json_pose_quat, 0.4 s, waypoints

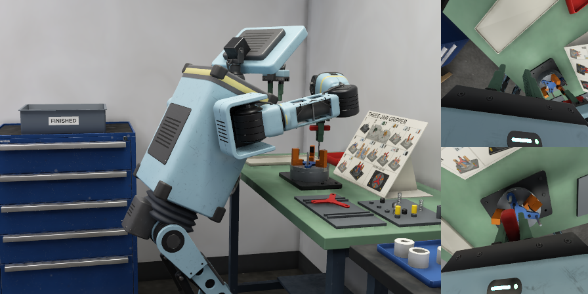R 487 36 174, 0 0 -100, -31 -95 -1, 17. L 455 359 306, 0 0 -100, 49 -87 0, 38. Base. Camera -628 -1768 487, 36 92 -17, 93 -36 1
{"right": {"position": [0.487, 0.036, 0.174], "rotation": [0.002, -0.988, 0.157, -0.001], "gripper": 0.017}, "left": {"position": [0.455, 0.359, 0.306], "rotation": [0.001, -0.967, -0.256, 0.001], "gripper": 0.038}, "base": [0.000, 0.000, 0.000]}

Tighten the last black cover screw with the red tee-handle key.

{"right": {"position": [0.488, 0.036, 0.174], "rotation": [-0.001, -0.961, -0.276, 0.000], "gripper": 0.008}, "left": {"rotation": [-0.001, -0.968, -0.252, 0.002]}}
